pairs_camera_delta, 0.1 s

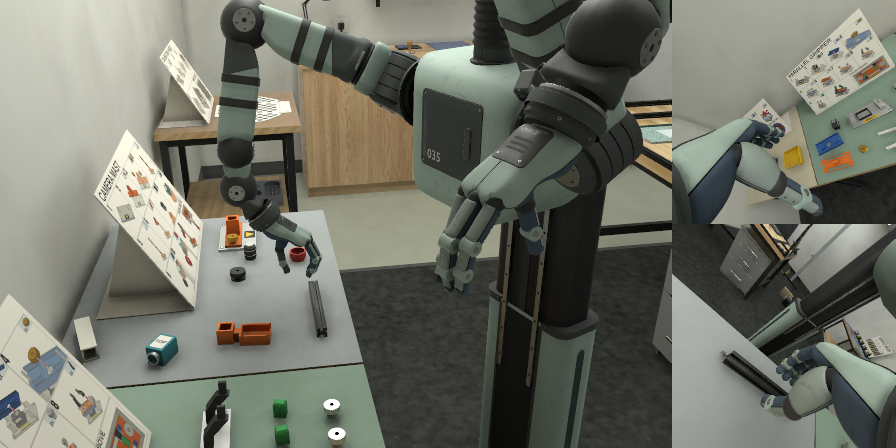R -74 86 1307, 5 91 41, 100 -2 -7, 32, tips 13 17 104, 17 61 105, 4 62 105, -11 62 102. L 133 30 567, 3 91 42, 87 -23 43, 81, tips 13 10 103, 18 -89 104, 3 -89 105, -11 -90 102. Base. Camera 710, -3 -91 -42

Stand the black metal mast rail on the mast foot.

R: position x=+29 y=+16 z=-1 rotation rx=-0.1 ry=-8.6 rz=-2.9 thumb thumb_x=+0 thumb_y=+0 thumb_z=+0 index index_x=+0 index_y=+0 index_z=+0 middle middle_x=+0 middle_y=+0 middle_z=+0 ring ring_x=+0 ring_y=+0 ring_z=+0 | L: position x=+1 y=+2 z=-1 rotation rx=+0.1 ry=+0.0 rz=+0.0 | base forward=+0 left=+0 turn_left=+0.0
